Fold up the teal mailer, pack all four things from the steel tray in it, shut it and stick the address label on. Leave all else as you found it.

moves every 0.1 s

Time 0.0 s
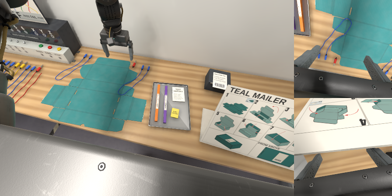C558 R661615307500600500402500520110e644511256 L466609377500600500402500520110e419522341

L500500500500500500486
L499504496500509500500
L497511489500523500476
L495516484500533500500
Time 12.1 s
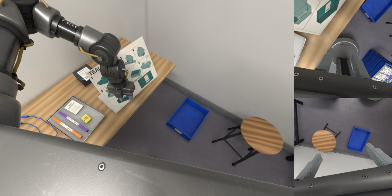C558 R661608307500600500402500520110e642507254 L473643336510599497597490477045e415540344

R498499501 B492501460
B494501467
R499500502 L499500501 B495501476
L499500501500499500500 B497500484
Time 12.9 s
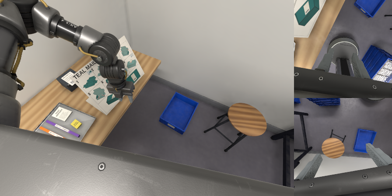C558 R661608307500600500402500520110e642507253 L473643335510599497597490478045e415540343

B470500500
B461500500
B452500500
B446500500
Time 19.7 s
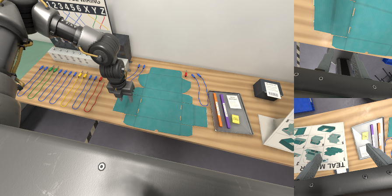C558 R667609299500600503402499519110e646508245 L473643336510599497597490478045e415540344

R512510470502497502500
R510515467502497502500
R507520465502496503500
R501526466503494504500
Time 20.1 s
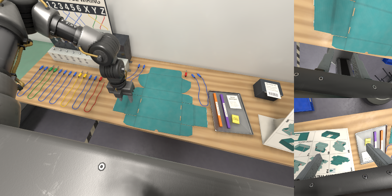C558 R671614287497600505401496515110e650514231 L473643336510599497597489478045e415540344

R495531468503493505500e511528466
R487537472503491506500e511534467
R479541477504489507500e510540471
R470544484505486508500e508542475
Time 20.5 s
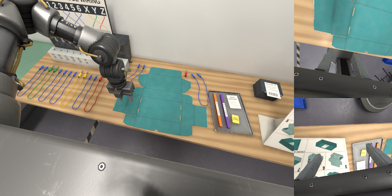C558 R666630274487599510401487501110e655528218 L473643336510599497597489478045e415540344

R460546491505484508500e507548481
R451547499506481508500e506552487
R442546508508478509500e503555497
R435542516509476509500e502555506
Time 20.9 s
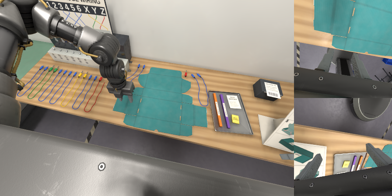C558 R646650273471595513407476472110e657549213 L473643336510599497597490478045e415540344

R430535522510474508500e499553515
R425529527511470508500e497550525
R424523528512467506500e494547532
R424517530514465505500e492541540
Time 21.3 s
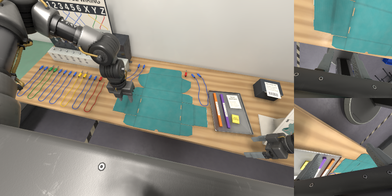C558 R616662283456589512430474433110e656570222 L473643336510599497597490478045e415540344

R427511527514464503500e490534545
R431505526515463501500e488526550
R434500524516461499500e486519555
R441497521516461498500e484511557
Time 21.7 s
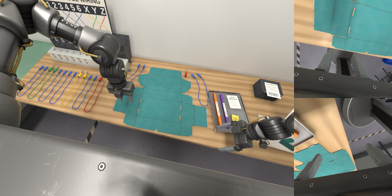C558 R587666295449586505477492403110e651582242 L473643336510599497597490478045e415540344

R447494518516461497500e482504557
R456492516515462495500e481496556
R463491513515463493500e479491555
R471491512515464492500e479485552
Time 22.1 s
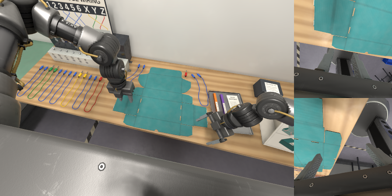C558 R569663301454589498526511404110e643582266 L473643336510599497597490478045e415540344

R479491510514466492500e479479547
R486491510513467491500e479477543
R492491509511470490500e479476538
R496492509510473490500e479475534
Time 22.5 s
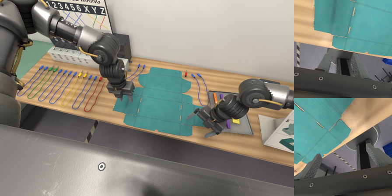C558 R561659306469595496573521435110e635572284 L473643336510599497597490478045e415540344

R499492509509475491500e480475529
R502492508508478491500e482477524
R504493507506481492500e485479519
R504494506505485493500e485482516
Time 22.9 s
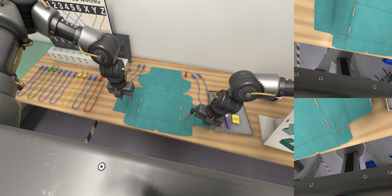C558 R562656309482598499592516465110e628563294 L473643336510599497597490478045e415540344

R504494506504488494500e487484513
R504495505503491495500e492487509
R503497503502494497500
R501499501501497498500
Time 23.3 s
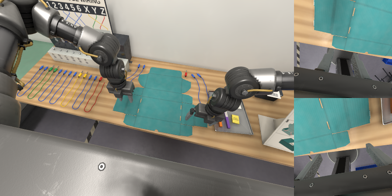C558 R563654311489599502597511480110e624558298 L473643336510599497597490478045e415540344

hold
R500500500500500500500
hold
hold
